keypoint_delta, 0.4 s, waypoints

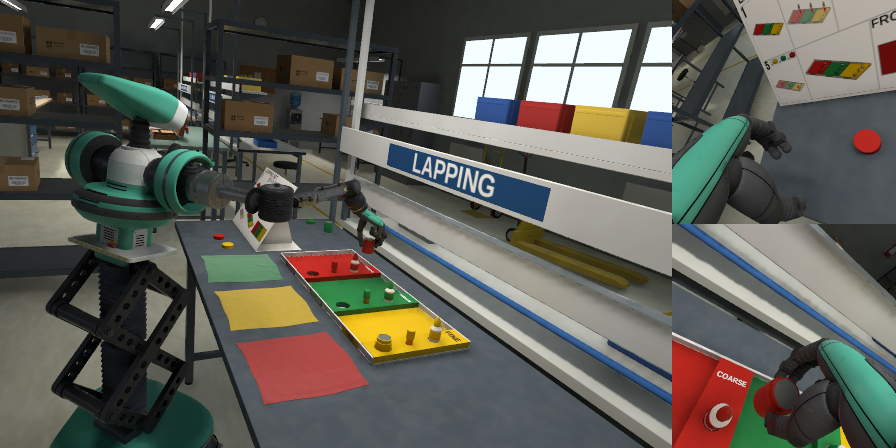R 171 497 1538, 0 100 1, 96 0 27, 35, tips 15 20 124, 24 71 126, 6 70 125, -10 43 56, -22 42 51. L -530 491 1862, -1 100 0, -49 0 -87, 50, tips 15 -14 124, 24 -79 125, 6 -79 125, -10 -40 66, -21 -39 59. Base. Camera 1491, 3 27 96, 99 -11 0

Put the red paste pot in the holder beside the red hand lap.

R342522458512499518487500478t501512498i499493498m500494498r500500500l500500500 L500500500t500500500i500500500m500501500r500500500l500500500 B500500500
